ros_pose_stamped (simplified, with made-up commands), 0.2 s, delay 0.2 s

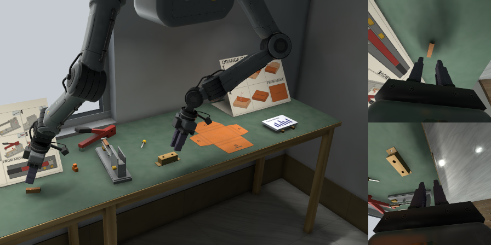R -1 7 133, 10 32 -94, -97 24 -2, 22. L 212 505 68, 17 29 -94, -86 51 0, 33. Base. Camera -1145 941 970, 68 -58 -45, -63 -77 4
right_pose: {position: {x: -0.0010, y: 0.0068, z: 0.1330}, orientation: {x: -0.607, y: 0.776, z: 0.097, w: 0.138}}
right_gripper: {position: 0.0225}
left_pose: {position: {x: 0.2116, y: 0.5053, z: 0.0684}, orientation: {x: -0.489, y: 0.855, z: 0.085, w: 0.150}}
left_gripper: {position: 0.0328}
base: {forward: 0.0000, left: 0.0000, turn_left: 0.000}

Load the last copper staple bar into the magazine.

right_pose: {position: {x: -0.0009, y: 0.0068, z: 0.1331}, orientation: {x: -0.608, y: 0.776, z: 0.097, w: 0.138}}
left_pose: {position: {x: 0.2120, y: 0.5024, z: 0.0269}, orientation: {x: -0.486, y: 0.857, z: 0.084, w: 0.151}}
base: {forward: 0.0000, left: 0.0001, turn_left: 0.000}
